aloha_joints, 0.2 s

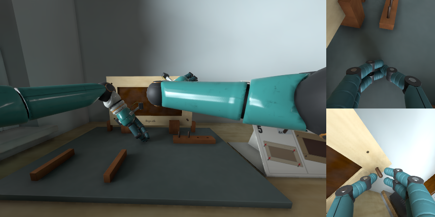R joints 78 11 -56 58 -36 -88 125, 712 -93 256, 83 -53 14, -43 -46 78, 13, tips 0 -16 145, 12 15 147, -12 14 146. L joints 67 32 -35 54 83 -76 31, 623 103 34, 12 -57 -81, -98 -19 -2, 0, tips 0 8 144, 12 -2 146, -12 0 142. Torso joints 483. Base. Head 3 10. Camera 200 4 236, 98 5 -18, 5 -100 0
[1.168, 0.552, -0.612, 0.936, 1.455, -1.324, 0.545, 0.00, 0.000, 0.008, 0.144, 0.012, -0.002, 0.146, -0.012, 0.000, 0.142, 1.353, 0.201, -0.979, 1.012, -0.622, -1.535, 2.188, 0.10, 0.000, -0.016, 0.145, 0.012, 0.015, 0.147, -0.012, 0.014, 0.146, 0.483, 0.000, 0.000, 0.000, 0.049, 0.180]

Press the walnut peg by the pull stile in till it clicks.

[1.157, 0.547, -0.617, 0.929, 1.451, -1.321, 0.540, 0.00, 0.000, 0.007, 0.144, 0.012, -0.002, 0.146, -0.012, -0.004, 0.145, 1.344, 0.213, -0.978, 1.060, -0.627, -1.561, 2.169, 0.11, 0.000, -0.017, 0.145, 0.012, 0.016, 0.146, -0.012, 0.014, 0.147, 0.482, 0.000, 0.000, 0.000, 0.047, 0.180]
